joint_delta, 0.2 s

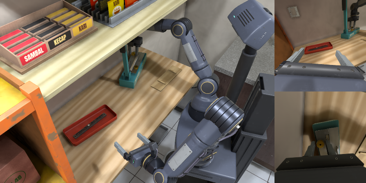R joints 6 36 -15 59 -10 80 79, 554 -401 89, 0 0 -100, -100 9 0, 36. L joints 42 -3 -14 133 76 76 19, 365 295 153, 81 -58 -13, -59 -76 -27, 110. Torso joints 435. Base. Camera 176 830 998, 20 -69 -70, -96 -28 0

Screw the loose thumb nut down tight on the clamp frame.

R525496551500467504242500 B500500500
